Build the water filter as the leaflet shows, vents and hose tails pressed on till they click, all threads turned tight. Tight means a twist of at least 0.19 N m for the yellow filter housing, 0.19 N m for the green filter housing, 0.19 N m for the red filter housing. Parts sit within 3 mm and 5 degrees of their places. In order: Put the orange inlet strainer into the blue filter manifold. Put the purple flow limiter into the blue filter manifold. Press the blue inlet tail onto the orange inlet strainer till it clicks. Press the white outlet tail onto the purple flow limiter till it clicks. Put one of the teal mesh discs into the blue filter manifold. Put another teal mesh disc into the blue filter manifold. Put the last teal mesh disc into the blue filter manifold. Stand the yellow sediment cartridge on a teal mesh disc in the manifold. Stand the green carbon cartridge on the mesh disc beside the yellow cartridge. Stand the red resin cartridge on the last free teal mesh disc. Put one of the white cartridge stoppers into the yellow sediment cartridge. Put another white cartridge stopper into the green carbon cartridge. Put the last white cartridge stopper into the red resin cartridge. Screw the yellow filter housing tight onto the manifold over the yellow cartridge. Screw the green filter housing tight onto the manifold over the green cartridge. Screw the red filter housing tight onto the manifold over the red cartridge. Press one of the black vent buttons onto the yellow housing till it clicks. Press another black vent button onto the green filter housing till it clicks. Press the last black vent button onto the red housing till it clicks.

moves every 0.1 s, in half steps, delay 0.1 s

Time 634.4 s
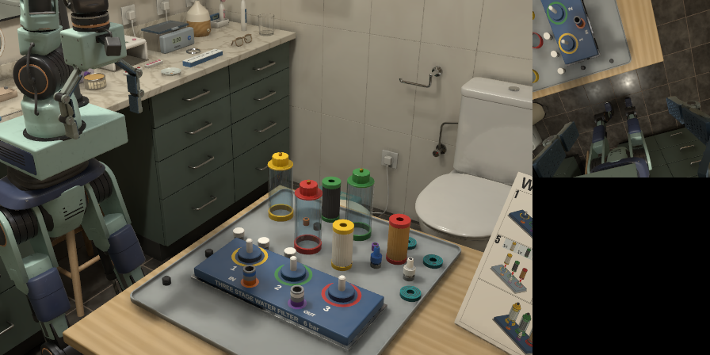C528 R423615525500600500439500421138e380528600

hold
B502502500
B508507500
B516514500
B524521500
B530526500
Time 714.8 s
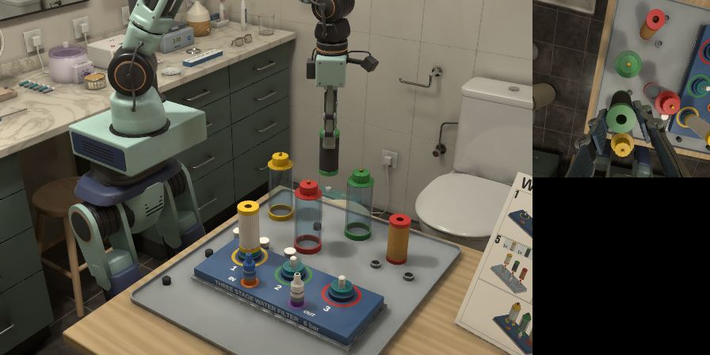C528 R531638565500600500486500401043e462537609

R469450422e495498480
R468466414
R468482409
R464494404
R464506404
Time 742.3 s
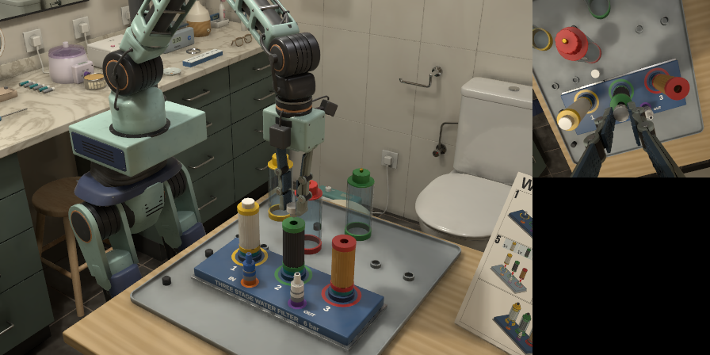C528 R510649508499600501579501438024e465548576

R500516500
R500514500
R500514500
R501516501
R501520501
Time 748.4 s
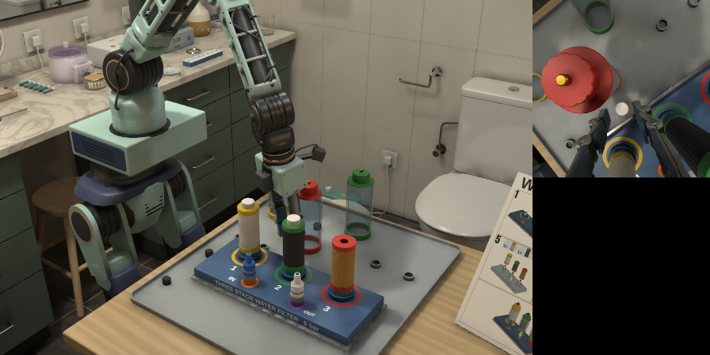C528 R509681531511599508554501416041e467548577

hold
hold
hold
R500512500e508506500
R500524500e514514495
R501530501
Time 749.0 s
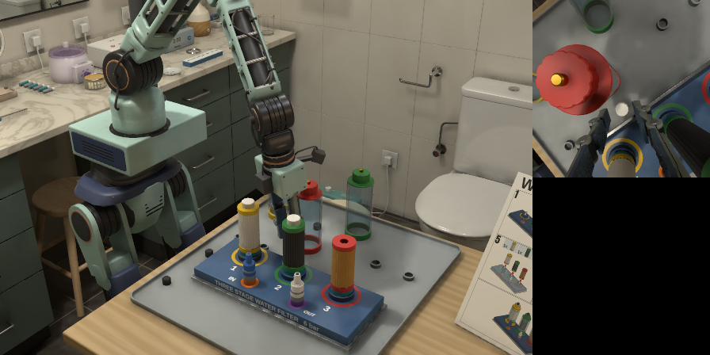C528 R509682531512599508553501415041e468549576

R500526500
R500522500
R500516500
R500510500
hold
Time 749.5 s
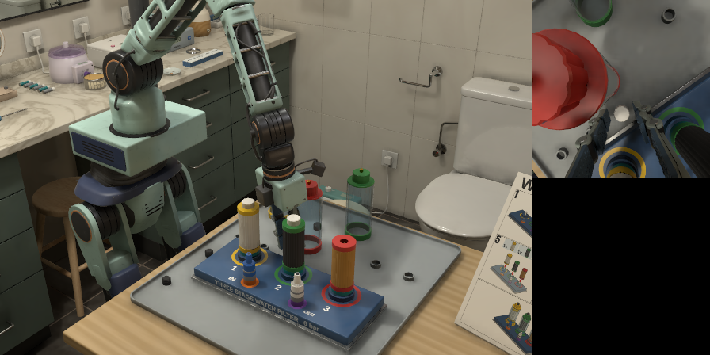C528 R509689531511599508553501415041e470553574

R500502500
R500502500500500500480
hold
hold
hold
hold
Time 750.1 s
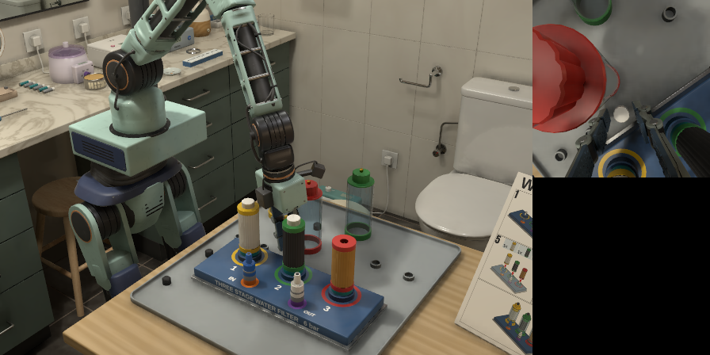C528 R509689531512599508553501416041e470553574

hold
hold
hold
hold
hold
R500478500500500500490
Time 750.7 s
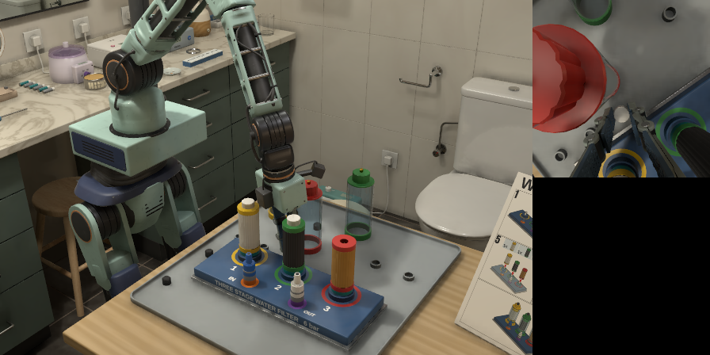C528 R509689531511599508553501416025e470553574

R500456500
R500432500
R500418500
R501408499
R503406497
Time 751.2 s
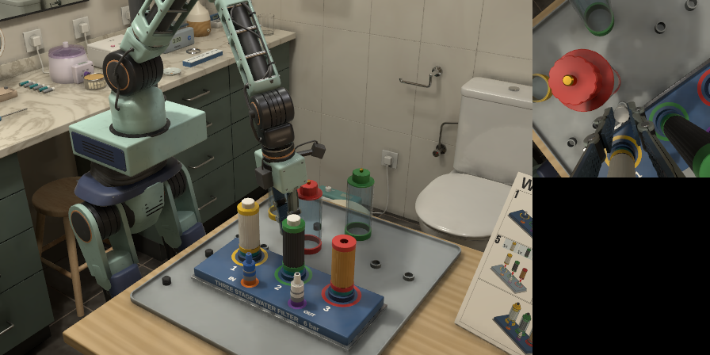C528 R509676531512599508553500415024e465546579

R503404494e472472532
R504402493
R507406487
R513412476
R526440455
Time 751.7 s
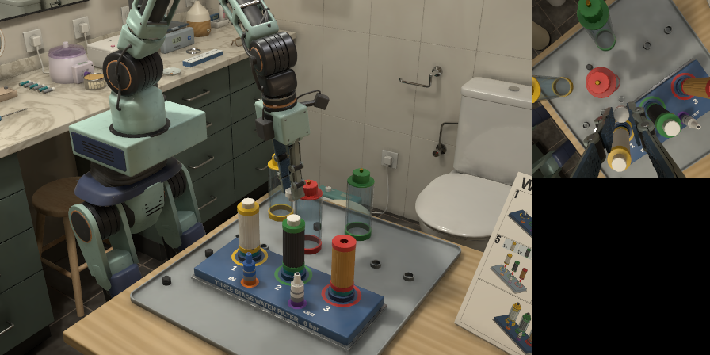C528 R510647528511599508553501416024e456538587

R540470432
R549494418
R550504413
R550506416
R550508416
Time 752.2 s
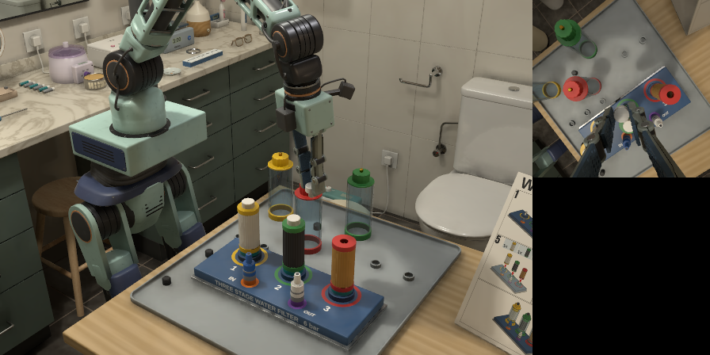C528 R520641512511599509554502416024e465548576

R544512425
R537512437
R526512455
R516514471
R509512486
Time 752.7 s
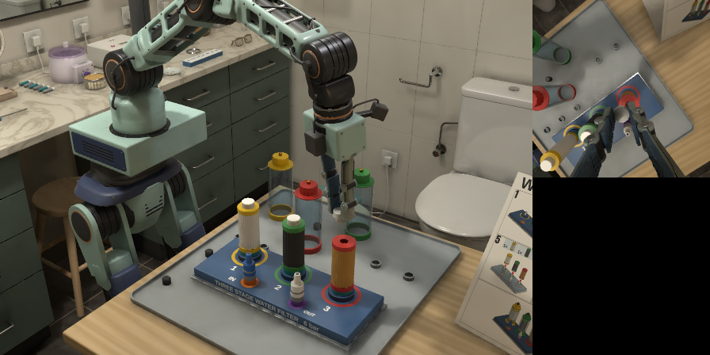C528 R531644494511599509554502416024e473567559

R503508494
hold
hold
hold
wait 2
R501512499
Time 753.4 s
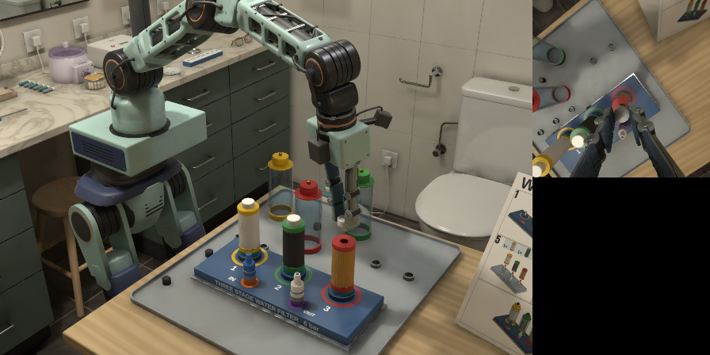C528 R532646492511599508553501415024e473569557

R501522499499500501500e510508504
R500526500e511506506
R501520501
R500516500
R500514500
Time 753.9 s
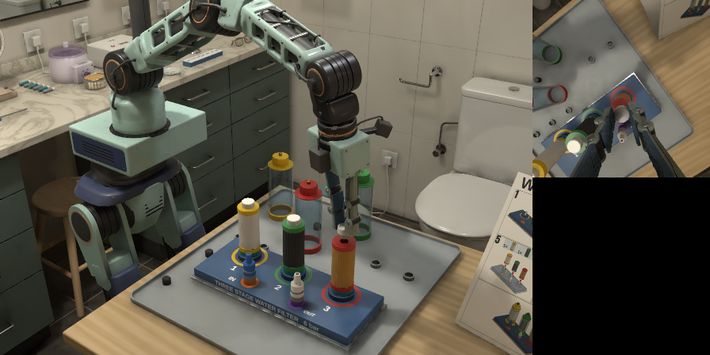C528 R532650492511599508553501415024e475571558

R500516500
R500516500
R499520501
R500528500
R500530500
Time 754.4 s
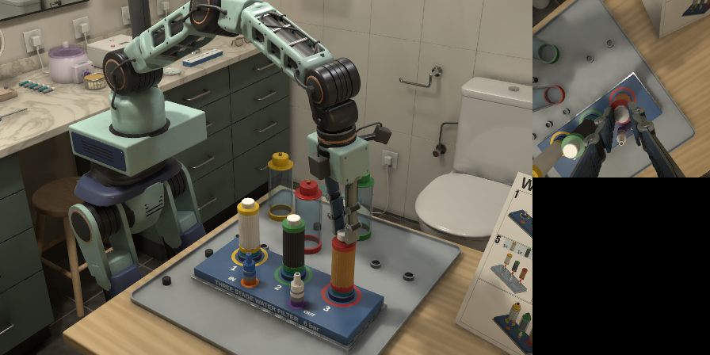C528 R532653492511599507553500416024e475571558

R500532500
R500528500
hold
hold
R500514500
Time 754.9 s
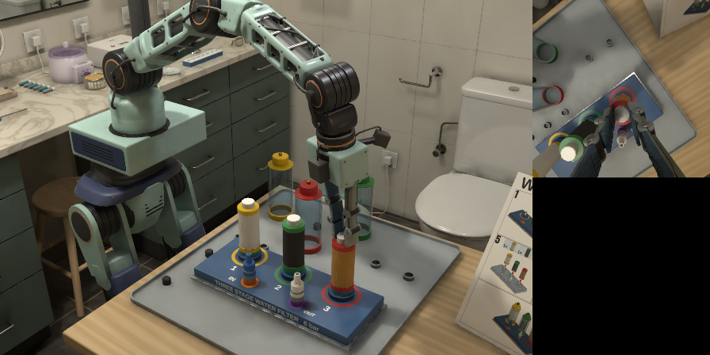C528 R532655492511599507554500416024e475572558

R500504500501500501514
R500500500
hold
hold
hold
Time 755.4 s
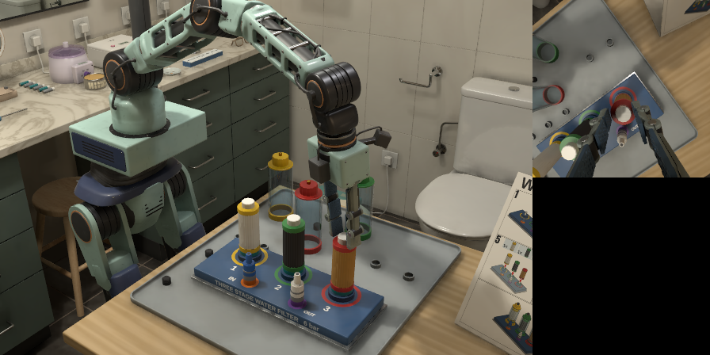C528 R532655492511599508554501416038e475572558

hold
R500478500
R500456506
R489446532499496501500
R480452563499490501519
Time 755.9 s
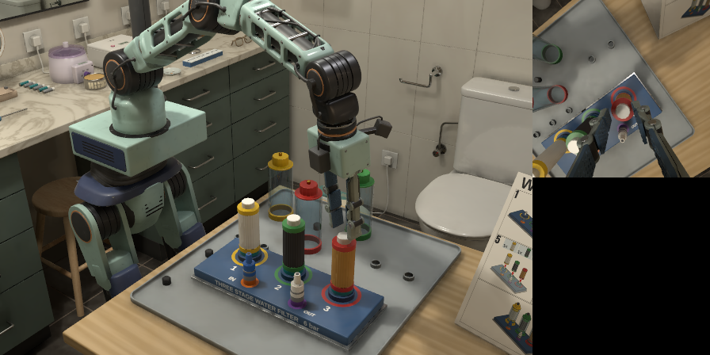C528 R532649493511599508554501416038e475570558

R474464586497484503500
R468476597497482503500
R468488600496482504500e470426581
R468492603496482504500e467436578
R468496603498482504500e462444570
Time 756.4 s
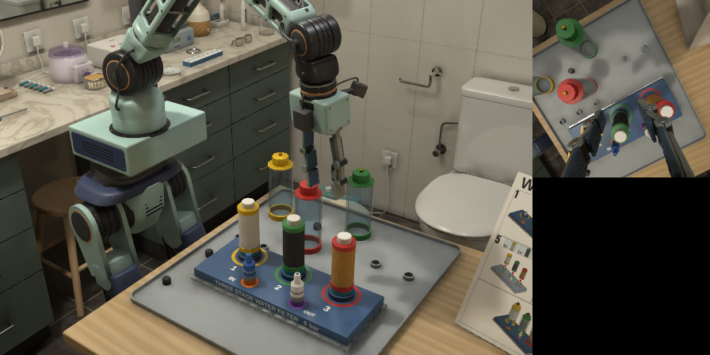C528 R524641517508600505566498425057e467549578

R468498600498482504500e456454561
R468498603498482504500
R469500604497482506500
R469500601497484506500
R469504601500482506500
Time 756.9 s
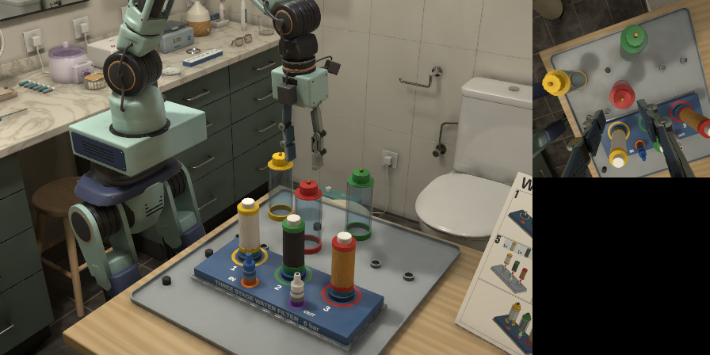C528 R515641545504600502578498437057e454535595

R468504600500482506500
R468506600498482504500
R473510590498484504500
R476512576500488503500
R483514555500490503500
